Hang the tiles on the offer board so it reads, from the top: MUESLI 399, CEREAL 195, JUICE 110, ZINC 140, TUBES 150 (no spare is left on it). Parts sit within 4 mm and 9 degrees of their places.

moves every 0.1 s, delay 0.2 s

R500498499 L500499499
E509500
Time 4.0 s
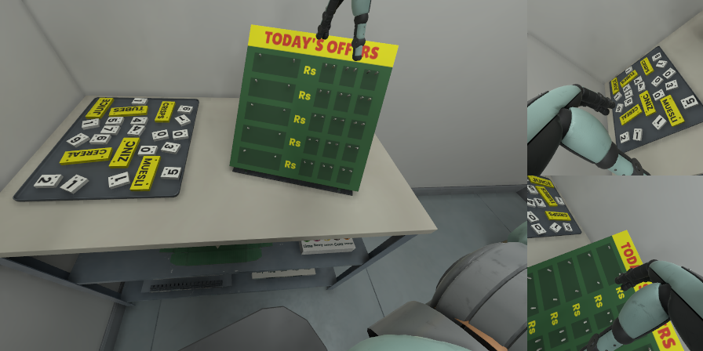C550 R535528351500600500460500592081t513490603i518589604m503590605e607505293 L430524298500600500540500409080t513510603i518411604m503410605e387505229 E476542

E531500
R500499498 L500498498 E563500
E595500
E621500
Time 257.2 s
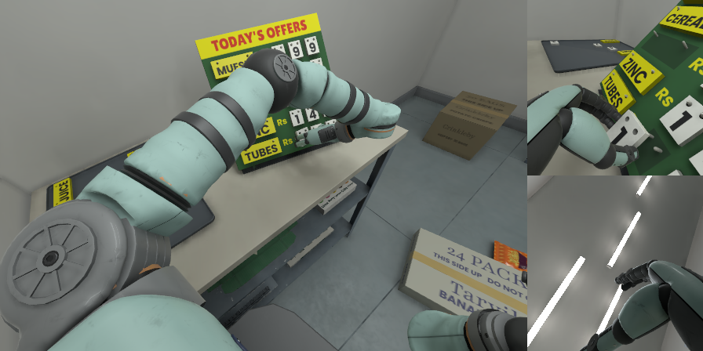C549 R558541255474411539574456448081t513490603i518589604m503590605e559626190 L523600374471564571592499539033t512484605i517439605m504439605e500537329 E539542

hold
hold
hold
hold
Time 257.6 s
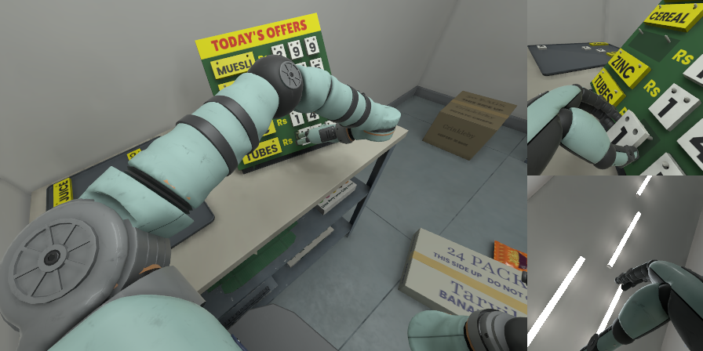C549 R558541255474412539574456448081t513490603i518589604m503590605e559626190 L524601376473564572594500535033t512484605i517439605m504439605e501537329 E539542

hold
L498499499
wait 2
L499499499
Lt500480495i500512497
hold
L498499501
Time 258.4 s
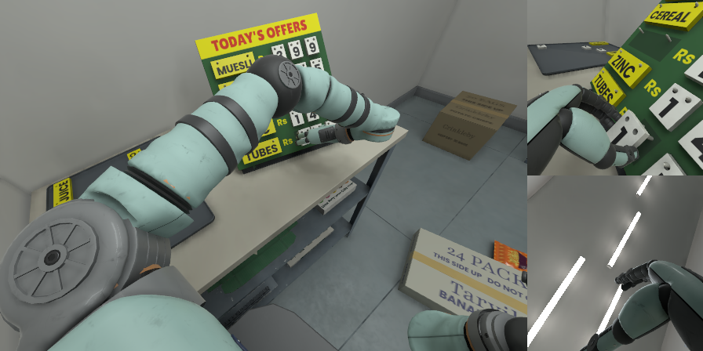C549 R558541255474412539574456448081t513490603i518589604m503590605e559626190 L523601376473564572594500535033t512484604i517439605m504439605e501537329 E539542

L497501503500501501500
L496502503
L497502503
L498501503
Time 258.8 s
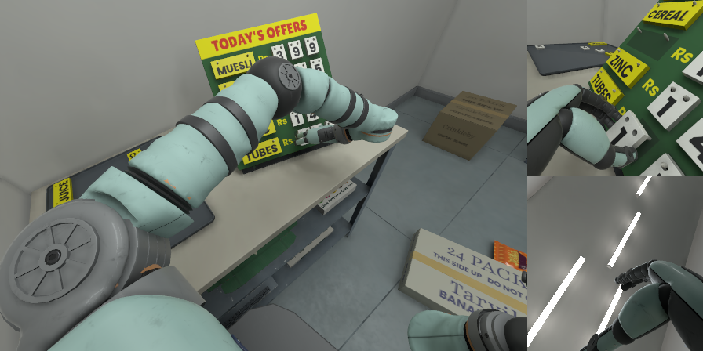C549 R558541255474411539574456448081t513490603i518589604m503590605e559626190 L523602377473564572594501535032t511484604i518439605m504438605e500538329 E539542

L498501503
L498502503
L498502503t503481495
L498502503
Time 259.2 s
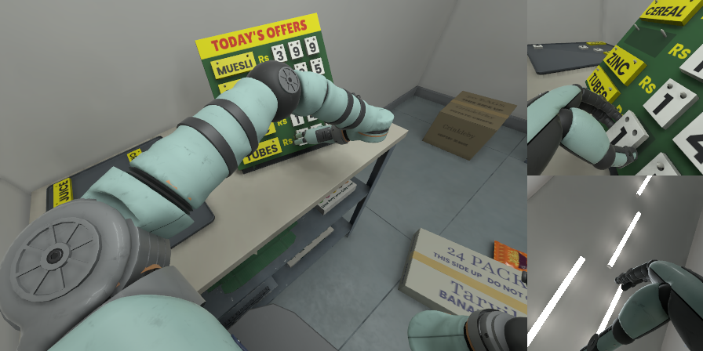C549 R558541255474412539574456448081t513490603i518589604m503590605e559626190 L522603379473564572594501535032t511484604i518439605m504438605e500540329 E539542

L498502503
L498501502
L498500500
hold
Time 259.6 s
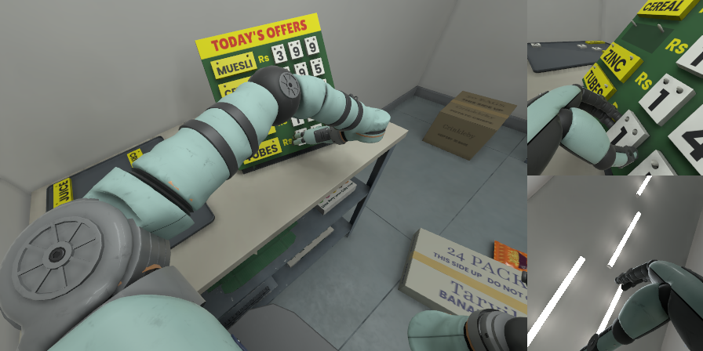C549 R558541255474412539574456448081t513490603i518589604m503590605e559626190 L521605380473564572594501535033t512484604i518439605m504439605e500541329 E539542

hold
Lt502481496i500511498
Lt501491499i500505499m500503499
L500497499t500501500i499500500m500499500
Li500499500
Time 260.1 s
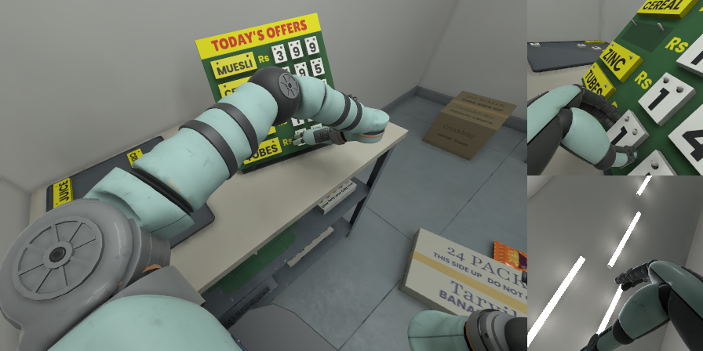C549 R558541255474412539574456448081t513490603i518589604m503590605e559626190 L521605381473564572594501535033t512484604i518439605m504439605e500542330 E539542

Lt500501500i500498500m500498500
Lt500501500i500498500m500498500
L499498498t500503500i500497500m500497500
L500496496
L501493493m500498500
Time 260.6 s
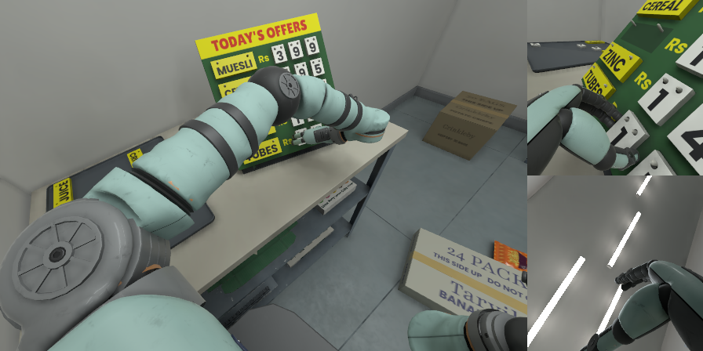C549 R558541255474411539574456448081t513490603i518589604m503590605e559626190 L521605381473564572594501535037t512487604i518437605m504436605e500542330 E539542

L503489488t501500500i500499500
L503486484499500500500i500499500
L494487482496498497500
L481491480493496494500
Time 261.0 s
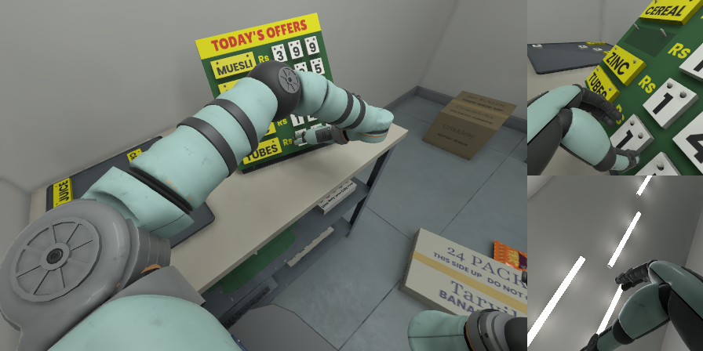C549 R558541255474412539574456448081t513490603i518589604m503590605e559626190 L522602378473564572594501534042t512489604i518434605m504434605e500539329 E539542

L469493478490494492500e461484519
L460493476488493491500e448486521
L452494474486492489500
L445495472484492487500
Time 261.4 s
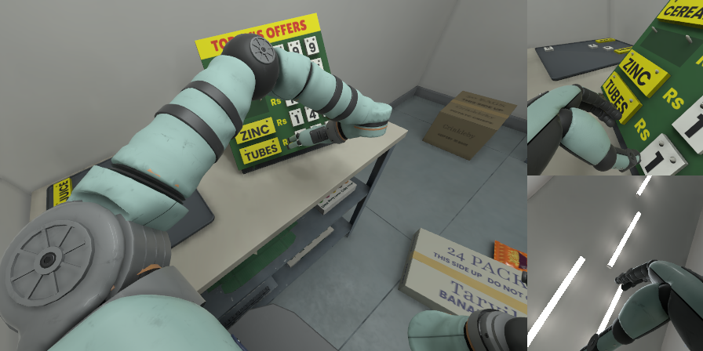C549 R558541255474412539574456448081t513490603i518589604m503590605e559626190 L513598367476575562592497540042t513488604i518434605m504434605e483528336 E539542

L440495473483492487500
L438495475483492488500
L438495478484492490500
L437496481484492490500
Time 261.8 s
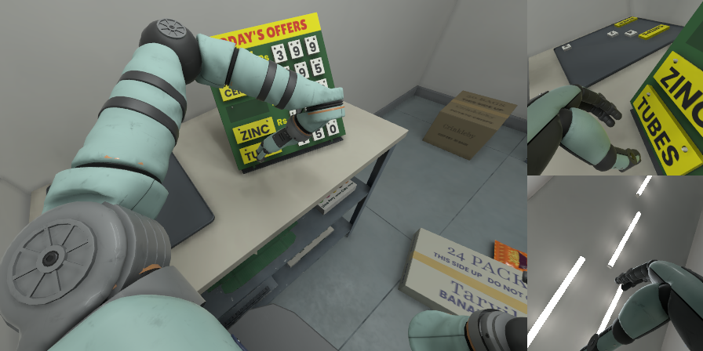C549 R558541255474412539573456448081t513490603i518589604m503590605e560626190 L490597355486590541585490551042t513488604i518434605m504434605e448525339 E539542

L437498485484493490500
L436500489484494491500
L435503496484494492500
L435505504484494493500
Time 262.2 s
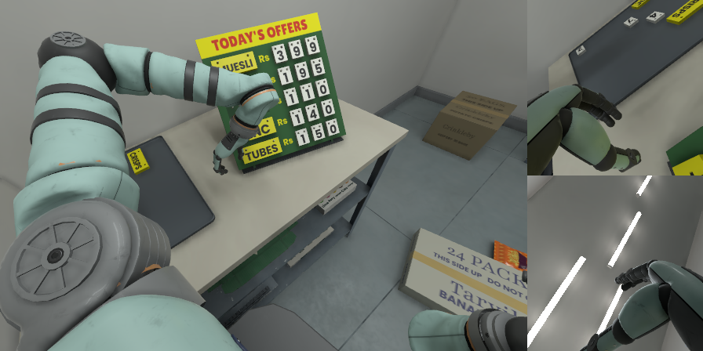C549 R558541255474412539573456448081t513490603i518589604m503590605e560626190 L463596347499598518578490562042t513488604i518434605m504434605e417525328 E539542

L435506509485495494500
L436506512486497495500
L436505513486498496500
L435504513487498497500
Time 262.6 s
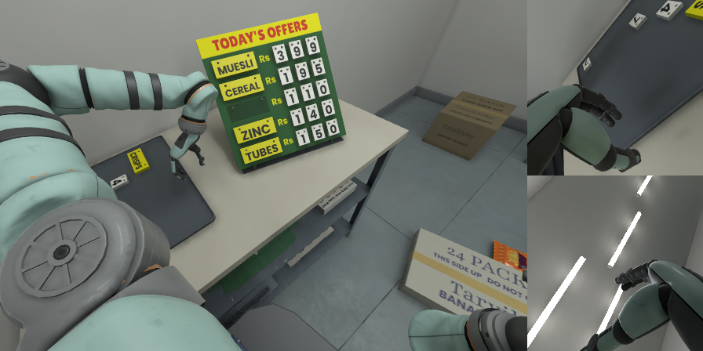C549 R558541255474412539573456448081t513490603i518589604m503590605e560626190 L439599348509600497572495569042t513488604i518434605m504434605e405526318 E539542

L435503513488498498500
L435502512489499499500
L435501510490501500500
L435500507492501500500
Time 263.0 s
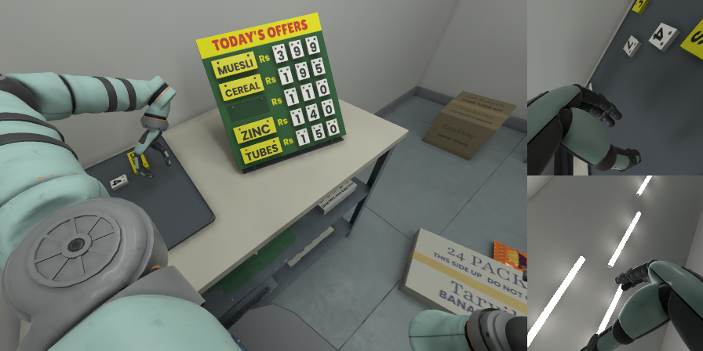C549 R558541255474412539573456448081t513490603i518589604m503590605e560626190 L411601353516596477570505571042t513488604i518434605m504434605e403528316 E539542

L435499502495502500500
L435499496498503501500
L435499490502504502500
L436498486505505502500
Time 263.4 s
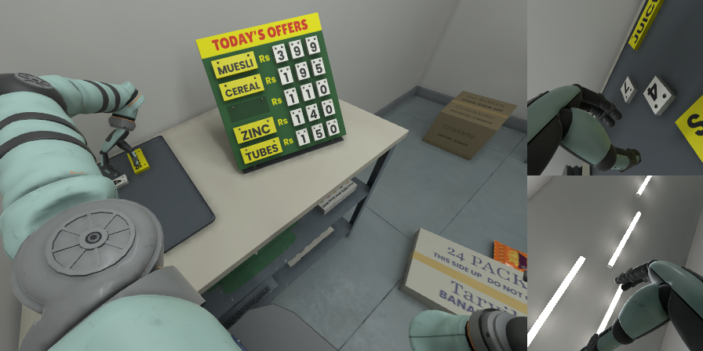C549 R558541255474412539573456448081t513490603i518589604m503590605e560626190 L379602356518592464571513569042t513488604i518434605m504434605e408534323 E539542

L436498482509505503500
L438500481512505504500
L443502484515506505500
L449505489517506507500
